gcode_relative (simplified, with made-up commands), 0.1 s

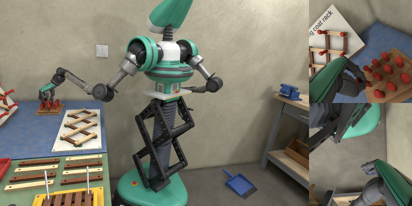R -55 -262 -18, -94 -18 -28, 29 -4 -95, 96, tips 15 -12 123, 21 106 124, 4 106 125, -13 107 122, -28 104 102. L 495 561 80, 1 0 -100, -51 -86 0, 2, tips 16 -37 123, 22 -49 124, 6 -59 125, -10 -40 61, -21 -40 55. Base. Camera -808 951 557, 64 -69 -34, -71 -70 9

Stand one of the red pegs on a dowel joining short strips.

T2 G91 G1 X0.0 Y0.0 Z5.9 A0.0 B0.0 C0.0 S0.0
T2 M100 (little) -0.2 -0.7 -1.2
